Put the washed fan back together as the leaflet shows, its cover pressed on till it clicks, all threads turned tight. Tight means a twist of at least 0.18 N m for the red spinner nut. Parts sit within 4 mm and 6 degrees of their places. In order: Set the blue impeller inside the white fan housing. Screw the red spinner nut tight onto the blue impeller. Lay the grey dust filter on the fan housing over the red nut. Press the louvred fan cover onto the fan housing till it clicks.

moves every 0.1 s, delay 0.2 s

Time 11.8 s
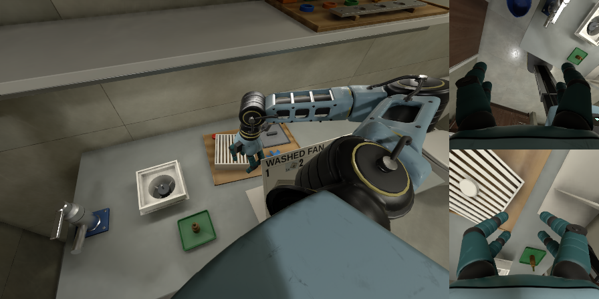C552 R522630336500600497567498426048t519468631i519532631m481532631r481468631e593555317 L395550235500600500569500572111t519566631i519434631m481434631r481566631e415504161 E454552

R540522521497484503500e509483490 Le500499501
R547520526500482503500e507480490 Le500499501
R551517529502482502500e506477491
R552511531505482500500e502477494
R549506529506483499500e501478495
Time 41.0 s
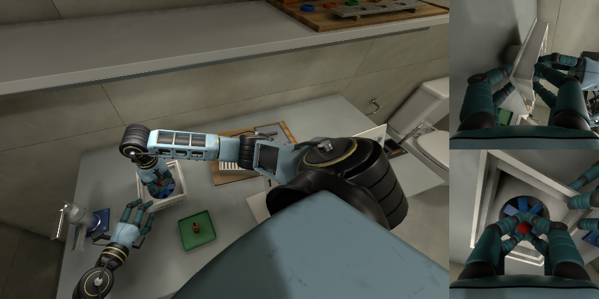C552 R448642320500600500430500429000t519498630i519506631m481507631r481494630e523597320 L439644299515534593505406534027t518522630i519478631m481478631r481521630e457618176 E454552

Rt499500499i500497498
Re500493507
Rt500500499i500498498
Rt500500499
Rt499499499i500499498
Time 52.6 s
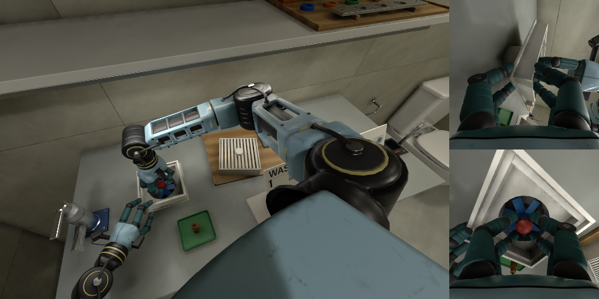C552 R447642320500600500539500592016t518484631i519516631m481517631r481483631e521570335 L439643299515534593505406534027t519522630i519479630m481479630r481522631e457618176 E454552

R500499499500435500500
R500499499500435500500
R501500499500434500500
R501500499500435500500
R501499500500451500500
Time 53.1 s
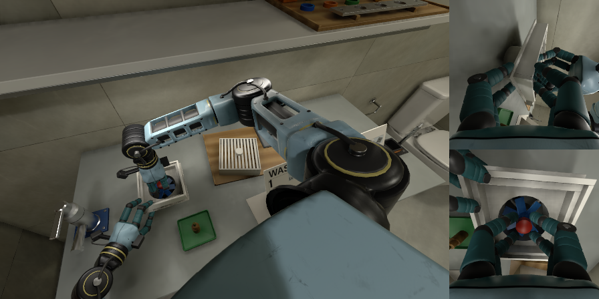C552 R448642320500600499434500575016t518484631i519516631m481517631r481483631e520567336 L439643299515534593505406534027t519522630i519479630m481479630r481522631e457618176 E454552

R500499500500473500500
hold
hold
hold
R501499498501501500500t500502500i500499500m500497500r500502500
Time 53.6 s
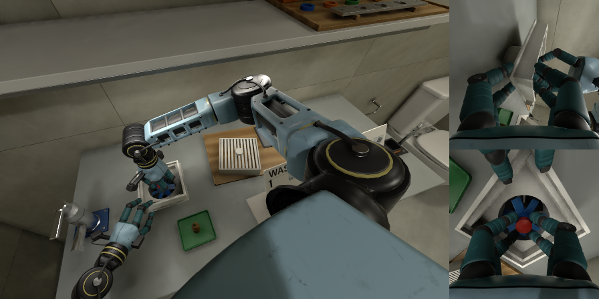C552 R447642320500600499408500540016t518484631i519516631m481517631r481483631e520566336 L439643299515534593505406534027t519522630i519479630m481479630r481522631e457618176 E454552

R501499498501502500500t500505500i500496500m500495500r500505500
Rm500495500
R500500499500501500500t500505500i500496500m500495500r500505500
Rt500505500i500496500m500495500r500505500
Rt500505500i500496500m500495500r500505500
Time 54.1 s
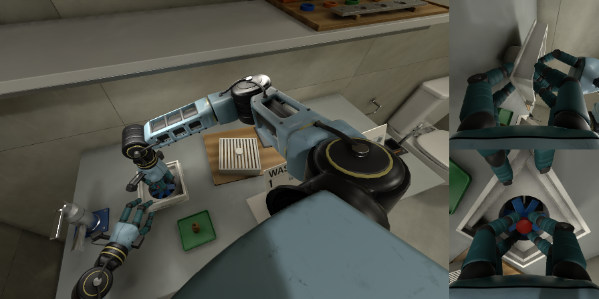C552 R448642320500600500409500541008t518489631i519513631m481512631r481488631e520566336 L439643299515534593505406534027t519522630i519479630m481479630r481522631e457618176 E454552

R501499499500502500500t500499500i500496500m500499500r500499500
R501499499500507500500t500499500i500496501r500499500
R500499499500525500500i500495500m500500499
R500500499500545500500t500501500i500499500m500497499r500502500
R501500499500559500500t500505498i500495497m500492497r500507497
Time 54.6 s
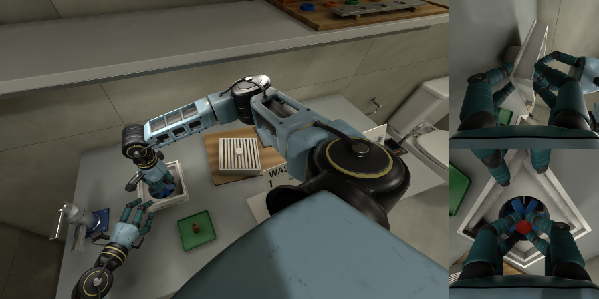C552 R447642320500600500418500557001t518490631i519507631m481511632r481489631e520567336 L439643299515534593505406534027t519522630i519479630m481479630r481522631e457618176 E454552

R501500499500564501500t500508497i500491495m500487495r500512495e501502500
R501499499500565501500t500509496i500489494m500486494r500512494
R501499499500566501500r500511495
R500499499500566500500m500487494
R500499499500566500500
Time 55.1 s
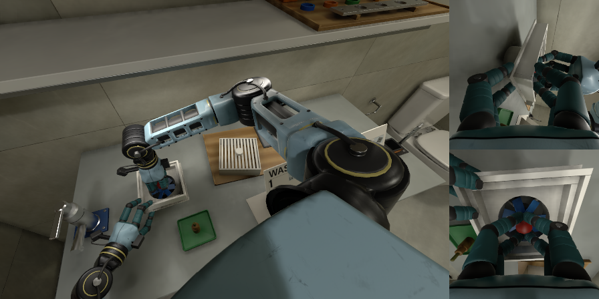C552 R448642320499600500493500600000t519493630i519505630m481506630r481494630e520568335 L439643299515534593505406534027t519522630i519479630m481479630r481522631e457618176 E454552

R500499499500565500500
R500498498500565501500
R501499499500565500500
R500499499500566500500
R500499499500566500500 Lt499471487m500545468
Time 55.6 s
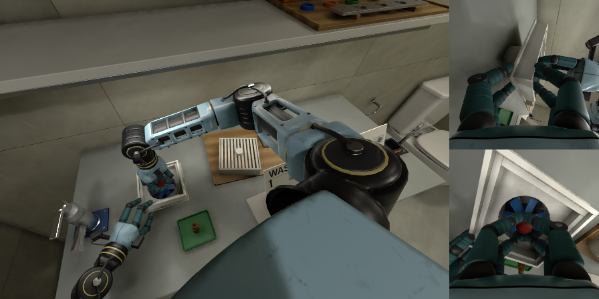C552 R448642320500600500581500559000t519493630i519505630m481506630r481494630e521571335 L439643299515534593505406534027t519522630i519479630m481479630r481522631e457618176 E454552

R500498499500566500500
R500499499501565500500
R500499499501565500500
R500499499500565500500
R500498499500566501500i500490495m500490495
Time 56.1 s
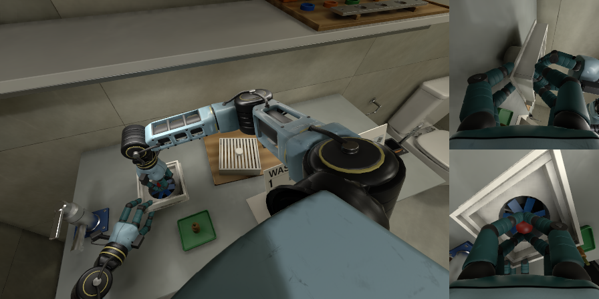C552 R447642320501600500593500462000t519493630i519505630m481504630r481495629e521575333 L439643299515534593505406534027t518522630i519479630m481479630r481522631e457618176 E454552

R500498499500566501500
R501498499500566500500r500508496
R500499498500565500500
R500499498500565500500
R500499499500565501500e500506497
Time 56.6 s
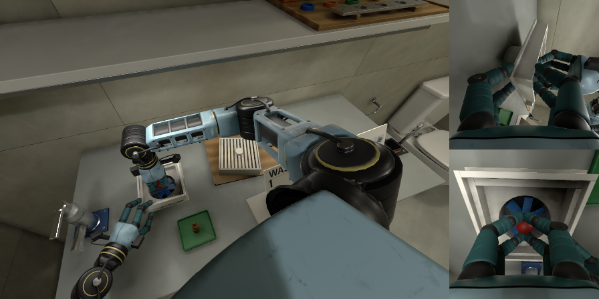C552 R448642320501600500516500401000t519493630i519505630m481503629r481496629e522579332 L439643299515534593505406534027t518522630i519479630m481479630r481521631e457618176 E454552

R500498499500562501500
R500498499500543500500
R500498499500522500500
hold
hold
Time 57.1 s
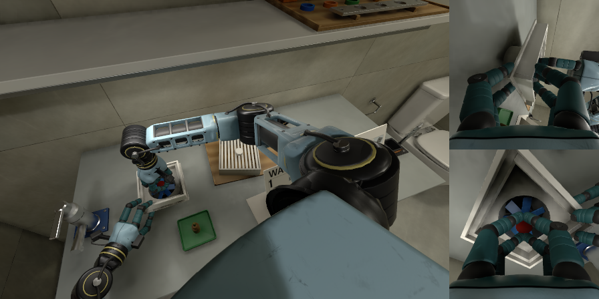C552 R447642320501600500442500418000t519493630i519505630m481503629r481496629e522581331 L439643299515534593505406534027t518522630i519479630m481479630r481522631e457618176 E454552

hold
R501498499500498500500m500492496
R500498499500497500500t500503498i500495497m500497498r500503498
R500499499500496500500t500496500i500504500m500506501r500495501
R500499499500493500500t500491501i500510501m500513502r500489502
R501498499500475500500t499491501i500511501m500515502r500489502
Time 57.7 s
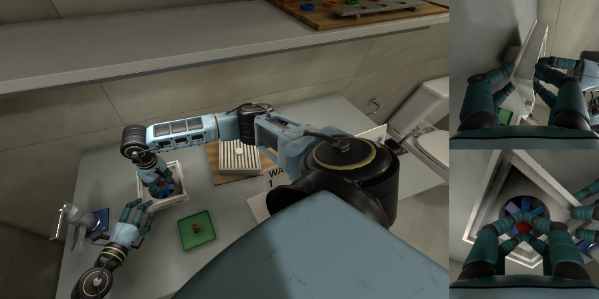C552 R448642320501600500443500418000t519492630i519506630m481503629r481494629e522581331 L439643299515534593505406534027t518522630i519479630m481479630r481522631e457618176 E454552

R501499499500455500500t499493501i500511502m500514502r500490502
R501500499501441500500t500498500m500506501r500496500
R501500499500436500500i500501500m500501500r500499500
R501499499500434500500i500499500
R501499499500434500500
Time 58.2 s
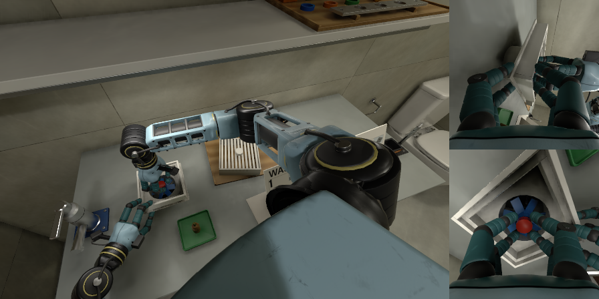C552 R447642320501600500495500400018t519483631i519518631m481518631r481483631e522579332 L439643299515534593505406534027t518522630i519479630m481479630r481521631e457618176 E454552

R501499499501434500500m500499500
R501500499501435500500
R501499499500435500500
R501500499500435500500
R500499500500435500500
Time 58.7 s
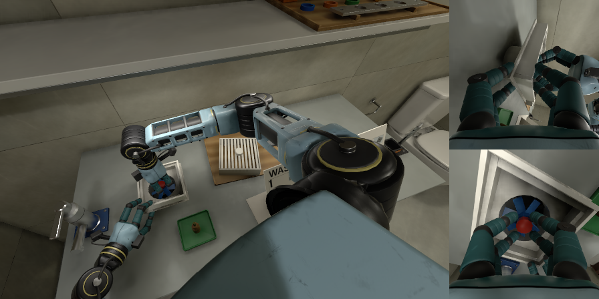C552 R448642320500600500588500452017t519483631i519516631m481517631r481484631e522575334 L439643299515534593505406534027t518522630i519479630m481479630r481521631e457618176 E454552

R501499500501435500500
R501499499500434500500
R501499499500434500500
R501500499500434500500
R501499500501435500500
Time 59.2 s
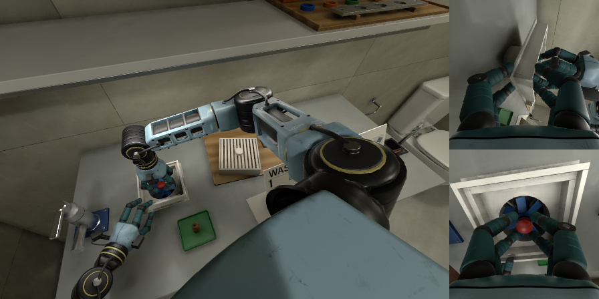C552 R447642320500600500591500541017t519483631i519516631m481516631r481484631e521572335 L439643299515534593505406534027t518522630i519479630m481479630r481521631e457618176 E454552

R501500499500435500500
R501499500500435500500
R500499500500435500500
R500499499500435500500
R500500499500434500500
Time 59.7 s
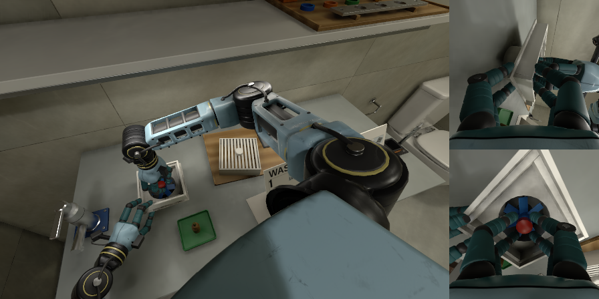C552 R448642320500600500503500600017t519483631i519516631m481516631r481484631e521569335 L439643299515534593505406534027t518522630i519479630m481479630r481521631e457618176 E454552

R501500499501434500500
R501499499501434500500
R501499499500438500500
R501499500500457499500
hold
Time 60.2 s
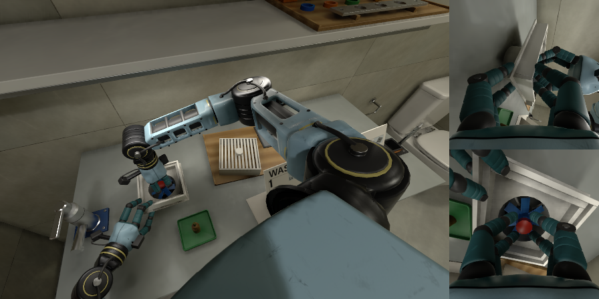C552 R448642320499600500417500556017t519483631i519516631m481516631r481484631e520567336 L439643299515534593505406534027t518522630i519479630m481479630r481521631e457618176 E454552

hold
hold
hold
R500500499500501500500t500505500i500495500m500495500r500505500
R500500499500502500500
Rt500505500i500495500m500495500r500505500
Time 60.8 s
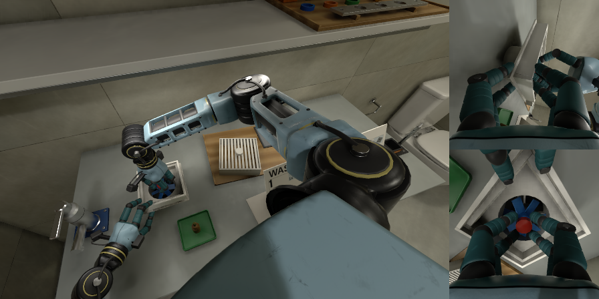C552 R448642320500600500408500540016t519484631i519516631m481516631r481484631e519566336 L439643299515534593505406534027t518522630i519479630m481479630r481521631e457618176 E454552

R501499499t500505500i500495500m500495500r500505500
Rt500505500i500495500m500495500r500505500
R501499499t500505500i500495500m500495500r500505500
R501499499500502500500t500499500i500495500m500497500r500506500
R501499499500506500500t500503498i500495497m500495497r500505497
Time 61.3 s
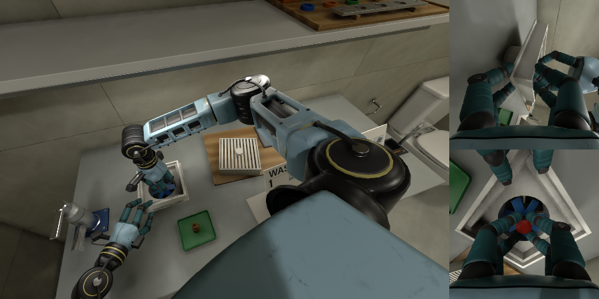C552 R448642320500600500409500541001t519491631i519509631m481509631r481491632e519566336 L439643299515534593505406534027t518522630i519479630m481479630r481521631e457618176 E454552

R500500499500525501500t500506497i500491495m500490495r500509495
R500500499500545501500t500509496i500488493m500487493r500512493 Lt501470487i499545467m499545469r499455469
R501499499500560501500t500507497i500489495m500489495r500511495
R501498499500564500500t499507497i500489495m500488495r500511495e501501500
R501499499500565500500
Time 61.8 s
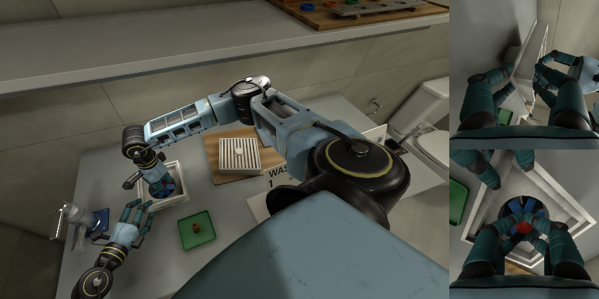C552 R448642320500600499429500571000t519494630i519506630m481507630r481494630e520568335 L439643299515534593505406534027t518522630i519479630m481479630r481521631e457618176 E454552

R500499499500565500500
R500499499500566500500
R500499499500566501500t500507497
R500499499500566501500
R500499499500565501500
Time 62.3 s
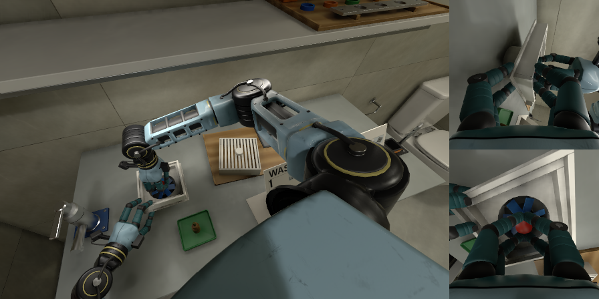C552 R448642320500600500532500595000t519494630i519506630m481506631r481494630e520569335 L439643299515534593505406534027t519522630i519479630m481479630r481522631e457618176 E454552

R500499499500565500500
R500499499500565500500
R500499499500566500500
R500499499500566500500
R500499499500566500500
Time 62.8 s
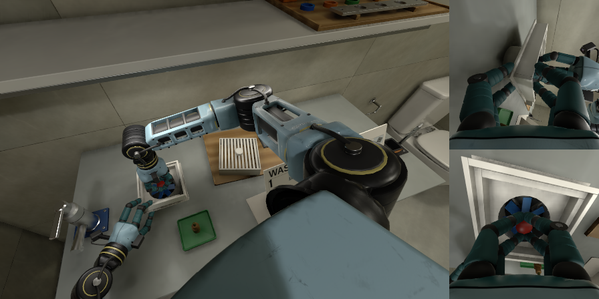C552 R448642320500600500595500532000t519494630i519506630m481506631r481494630e521573334 L439643299515534593505406534027t519522630i519479630m481479630r481522631e457618176 E454552

R500499499500566500500
R500499499500565500500
R500499499500565500500
R500499499500565500500
R500499499500566500500
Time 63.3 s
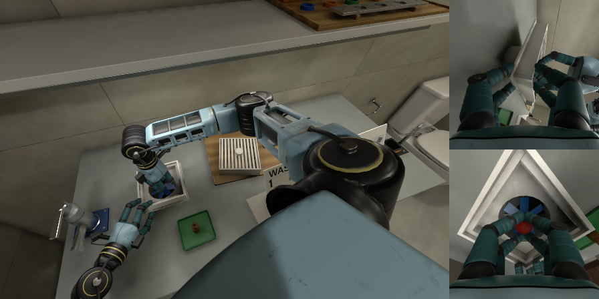C552 R447642320500600500577500436000t519494630i519506630m481506631r481495630e522576333 L439643299515534593505406534027t519522630i519479630m481479630r481522631e457618176 E454552

R500499499500566500500
R500498499500566500500e500505497
R500499499500565500500
R500499499500561500500
R500499499500543500500
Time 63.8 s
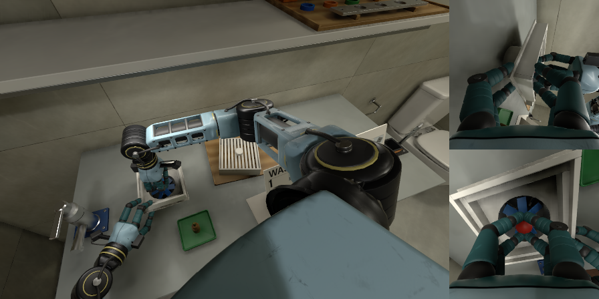C552 R447642320500600500486500401000t519494630i519506630m481506631r481494630e522580332 L439643299515534593505406534027t519522630i519479630m481479630r481522631e457618176 E454552

hold
Rm500488494r500511494
Ri500492496m500490495r500510495
Ri500491495m500488494r500511494
Ri500492496r500511495
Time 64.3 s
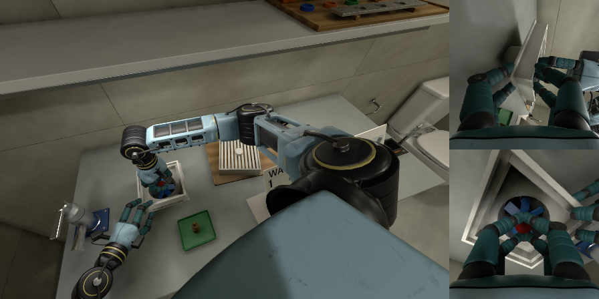C552 R447643320501600500442500419000t519496629i519503629m481506630r481494630e522581331 L439643299515534593505406534027t519522630i519479630m481479630r481522631e457618176 E454552

R501498499500499500500t499501499i500496497m500494496r500506496
R501498499500498500500t499493501i500506500m500503499r500497499
R501498499500497500500t499488502i500512502m500509501r500491501
R501498500500493500500t499489502i500512502m500509501r500490501
R501499500500475500500t500491501i500511501m500509501r500490501
R501500499500455500500t500496501i500506501m500504501r500494501
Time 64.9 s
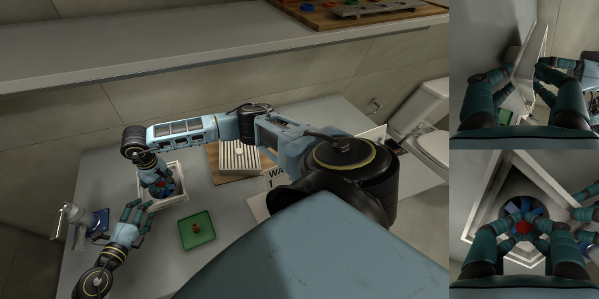C552 R448642320501600500448500415013t518485631i519514631m481514631r481486631e523581331 L439644299515534593505406534027t519522630i519479630m481479630r481522631e457618176 E454552

R501500499501441500500t500499500i500502500r500499500
R500500499501436500500t500501500i500499500
R500499499500434500500
R501499499500434499500t500501500
R501499499500435500500
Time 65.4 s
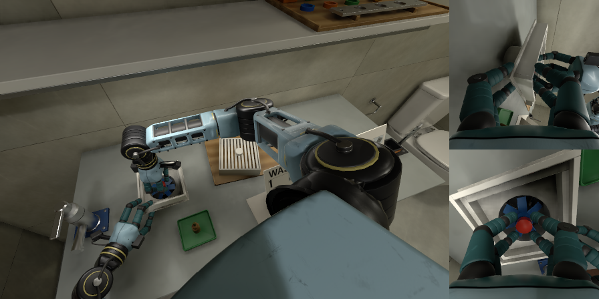C552 R447642320500600500526500403017t518483631i519517631m481517632r481483631e522578332 L439644299515534593505406534027t519522630i519479630m481479630r481522631e457618176 E454552

R501500499500435500500
R501499499500435500500
R501499499501435500500
R501499499501435500500
R501500500500434500500
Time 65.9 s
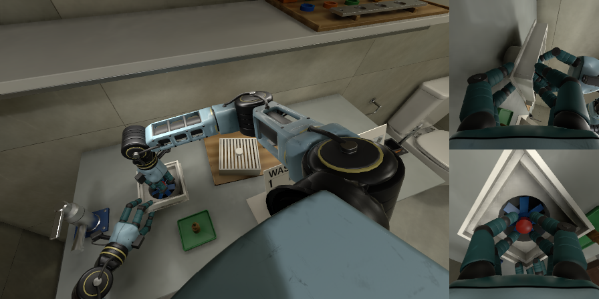C552 R447642320500600500596500471017t518484631i519516631m481517632r481483631e521574334 L439644299515534593505406534027t519522630i519479630m481479630r481522631e457618176 E454552

R501500499500434500500
R500499500500435500500
R501499499500435500500
R500499499500435500500
R501499499500435500500
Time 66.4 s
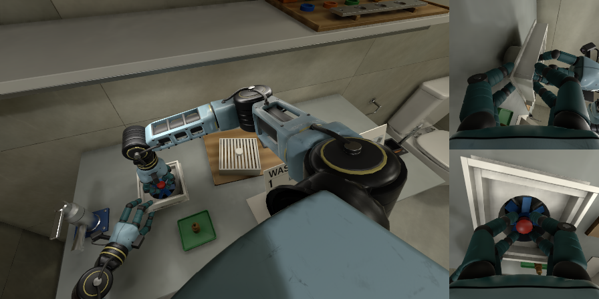C552 R447642320500600500575500566016t518484631i519516631m481517632r481483631e521571335 L439644299515534593505406534027t519522630i519479630m481479630r481522631e457618176 E454552

R501499500501435500500
R501499500500435500500
R500500499500434500500
R500500499500434500500
R501499499500435500500
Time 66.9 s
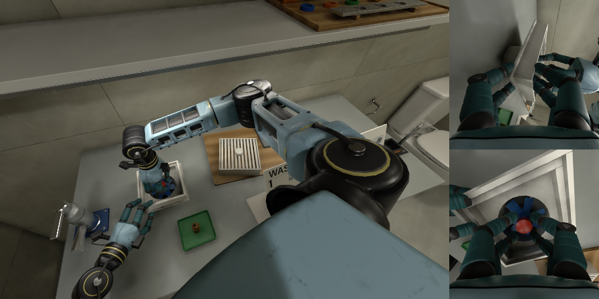C552 R447642320500600500483500599016t518484631i519516631m481517632r481483631e520569335 L439644299515534593505406534027t519522630i519479630m481479630r481522631e457618176 E454552

R501499499500435500500
R501499499500439499500
R500500500501457500500
hold
R501500499500493500500
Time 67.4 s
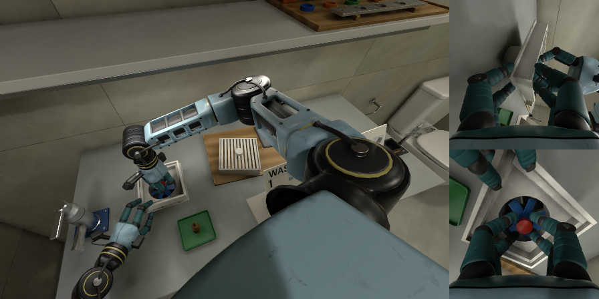C552 R447642320500600500411500545016t518484631i519516631m481517632r481483631e519566336 L439644299515534593505406534027t519522630i519479630m481479630r481522631e457618176 E454552

hold
R501499499
hold
R500499499500501500500t500506500i500495500m500494499r500505500
R501499499500502500500
R501500499500502500500t500506500i500495500m500494500r500505500
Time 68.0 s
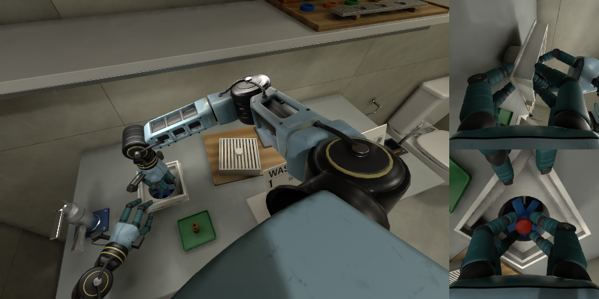C552 R447642320500600499408500540014t518485631i519515631m481516631r481484631e519566336 L439644299515534593505406534027t519522630i519479630m481479630r481522631e457618176 E454552

R501500499500502500500t500506500i500495500m500495500r500505500
Rt500506500i500495500m500495500r500505500
Rt500501500i500495500m500499500r500505500
Ri500495500r500505500
R500499499500501500500t500504499i500498499m500496499r500503499
R500499499500506500500t500508497i500494497m500490496r500507497
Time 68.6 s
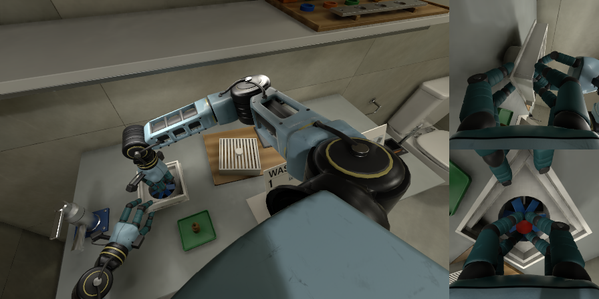C552 R447642320500600499409500542000t519492632i519508632m481510632r481491632e519567336 L439644299515534593505406534027t519522630i519479630m481479630r481522631e457618176 E454552

R500499499500525500500t500511495i500489494m500486494r500511494
R501500499500545500500i500488493m500486493r500513493
R501499499500559501500i500489495m500488495r500511495
R501499499500564501500i500490495m500488494r500511494e501502500
R501498499500566500500r500511495
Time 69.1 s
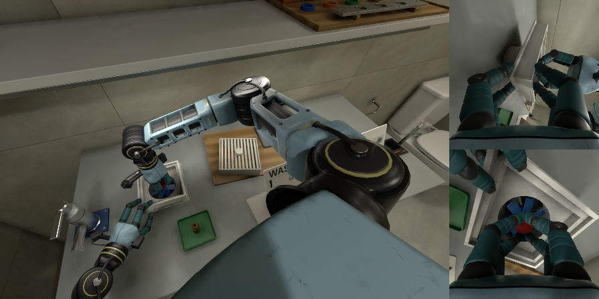C552 R448643320500600499437501578000t519498629i519504629m481506630r481494630e520568335 L439643299515534593505406534027t519522630i519479630m481479630r481522631e457618176 E454552

R500498499500566500500
R500499499500566500500
R500499499500565501500
R500499499501565501500
R500498499500565500500
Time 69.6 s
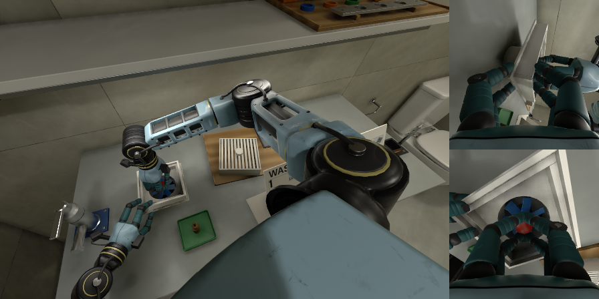C552 R448643320500600500533500594000t519497629i519504630m481506630r481494630e520569335 L439643299515534593505406534027t519522630i519479630m481479630r481522631e457618176 E454552

R500499499500566500500
R500498499500566500500t499506498
R500498499501566500500
R500498499500565500500
R500499499500565500500m500489495
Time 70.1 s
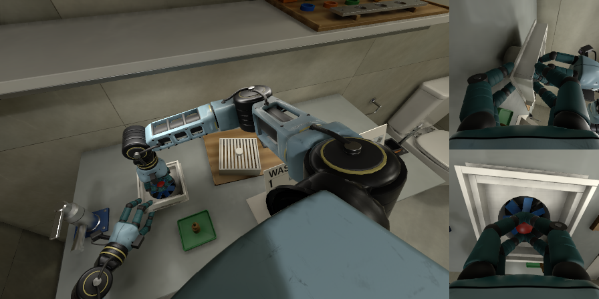C552 R448643320500600500598500522000t519498630i519504630m481505630r481496630e521573334 L439643299515534593505406534027t519522630i519479630m481479630r481522631e457618176 E454552

R500499499500565501500t499506497i500490495
R501499499500566500500
R501498499500566500500
R500499499500566500500r500510495
R500499499500565500500
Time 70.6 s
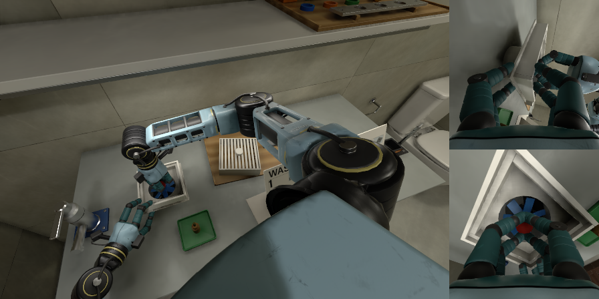C552 R448643320500600500570500428000t519498630i519504630m481504630r481496630e522576333 L439643299515534593505406534027t519522630i519479630m481479630r481522631e457618176 E454552

R500499499500565500500e500505498
R500498499500565500500
R500498499500566500500
R500499499500562500500
R500499499500543501500
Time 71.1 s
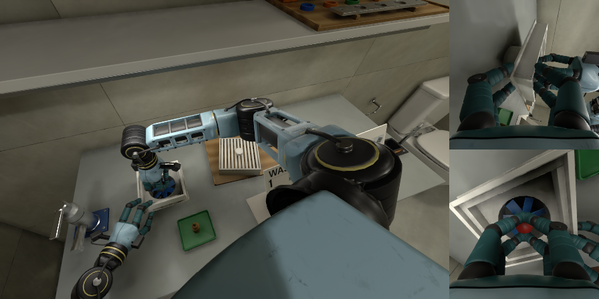C552 R448642320501600500466500406000t519498630i519504630m481503630r481496630e522579332 L439643299515534593505406534027t519522630i519479630m481479630r481522631e457618176 E454552

hold
R501499499500506500500
hold
hold
R500499499501499500500
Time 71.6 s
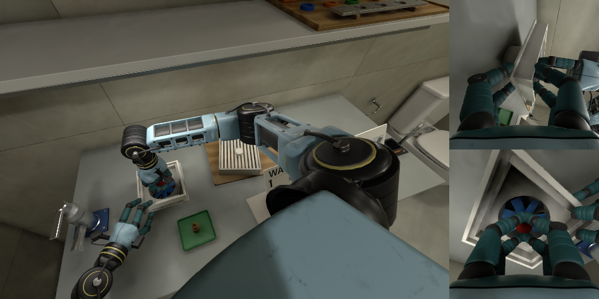C552 R448642320501600499441500419000t520498630i519504630m481502629r481496630e523581331 L439643299515534593505406534027t519522630i519479630m481479630r481522631e457618176 E454552

R500499499501498500500t499501498i500495497m500497498r500505497
R500499499500497500500t499492501i500505500m500507501r500495500
R501498499500493500500t499486501i500511501m500514502r500489501
R501498499500476500500t499486502i500513502m500515503r500488502
R501499499500457500500t499488501i500512502m500514502r500489501
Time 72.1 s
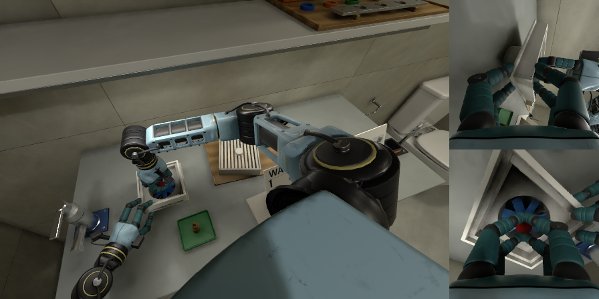C552 R447642320501600500445500417000t519492630i519507629m481505629r481492630e522581331 L439643299515534593505406534027t519522630i519479630m481479630r481522631e457618176 E454552

R501500499500444500500t500496501r500495501
R500500499500439500500t500500501i500501500m500502500r500499500
R500499499500438500500t500502500i500499500m500499500
R501499499500438500500m500498500
R501499499500438500500r500501500
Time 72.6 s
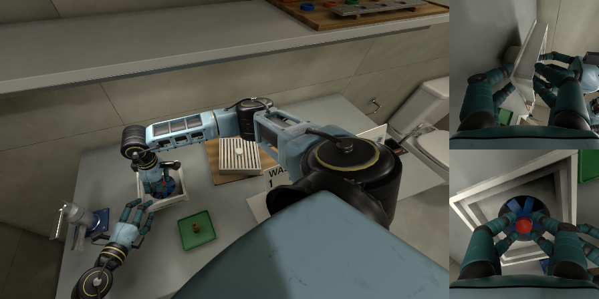C552 R447642320501600500521500402018t519483632i519517631m481518631r481483631e522578332 L439643299515534593505406534027t519522630i519479630m481479630r481522631e457618176 E454552

R501500499501438500500
R501499500501438500500
R501499499500439500500 Li499545467m499545469r499455468
R501499499500439500500
R501500500500438500500
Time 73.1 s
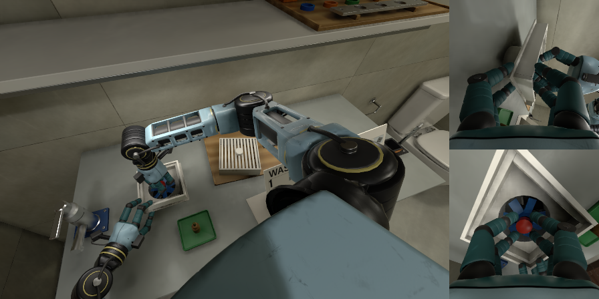C552 R448642320500600500592500462017t518484631i519517631m481516631r481484631e521574334 L439643299515534593505406534027t519522630i519479630m481479630r481522631e457618176 E454552

R501500500500438500500
R500499500500438500500
R501499499501439500500
R501499499501438500500
R501499499500438500500
